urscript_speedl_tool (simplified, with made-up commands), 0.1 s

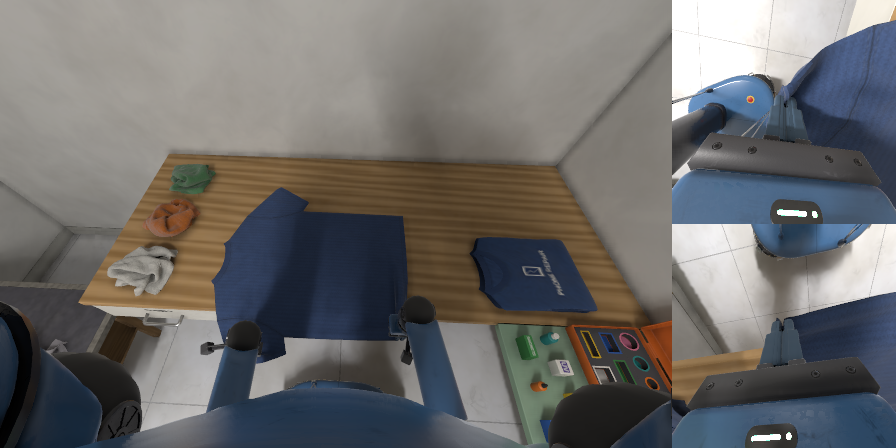R 195 871 207, 0 100 0, -100 0 5, 5. L -269 871 153, -27 96 2, 5 0 100, 4. Base. Head 3 54. Camera 1698, 0 81 58, 100 0 0

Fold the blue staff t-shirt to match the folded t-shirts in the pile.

right: speedl(in_tool([-0.004, -0.009, -0.032, 0.00, 0.00, 0.00]), a=5)
right: rq_move(239)
left: speedl(in_tool([0.018, 0.014, -0.058, 0.00, -0.09, 0.00]), a=5)
left: rq_move(239)
set_base([0.000, 0.000, 0.00])
set_head([0.00, 0.00])
